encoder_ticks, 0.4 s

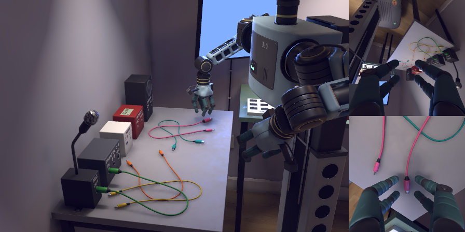R joints 92 128 -128 127 65 -63 72, 184 -462 64, -1 0 -100, 42 -91 -1, 31, tips 19 -24 131, 19 23 131, -19 24 131, -19 -24 131. L joints 66 132 -76 136 -39 69 1, 247 312 295, 11 -66 -74, 99 17 0, 31, tips 19 24 131, 19 -23 131, -19 -23 131, -19 24 131. Torso joints 751. Base. Camera 549 1014 717, -14 -90 -41, -99 16 -2
3094,3499,588,3497,2786,1333,2863,31,19,-24,131,19,23,131,-19,24,131,-19,-24,131,2800,3546,1181,3601,1608,2835,2064,31,19,24,131,19,-23,131,-19,-23,131,-19,24,131,751,0,0,2048

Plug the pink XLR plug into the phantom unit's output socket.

3101,3487,561,3481,2774,1355,2886,31,19,-24,131,19,24,131,-19,24,131,-19,-24,131,2800,3545,1180,3601,1607,2834,2064,31,19,23,131,19,-24,131,-19,-24,131,-19,24,131,751,0,0,2048
